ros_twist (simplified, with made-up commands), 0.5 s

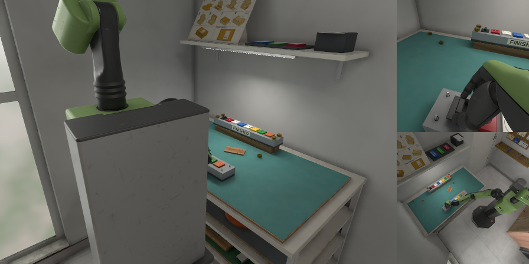R 599 -488 904, 47 4 -88, 8 -100 0, 17, tips 15 26 124, 15 70 126, 6 45 63, -10 43 57. Base. Camera -499 168 1483, 74 -55 -40, -59 -81 1

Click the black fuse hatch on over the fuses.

twist: {linear: {x: -0.001, y: -0.001, z: -0.024}, angular: {x: 0.02, y: 0.01, z: 0.01}}
gripper: {position: 0.002}
thumb: {thumb_x: 0.000, thumb_y: 0.000, thumb_z: 0.000}
index: {index_x: 0.000, index_y: 0.000, index_z: 0.000}
middle: {middle_x: 0.000, middle_y: 0.000, middle_z: 0.000}
ring: {ring_x: 0.000, ring_y: 0.000, ring_z: 0.000}
cmd_vel: {linear: {x: 0.000, y: 0.000}, angular: {z: 0.000}}
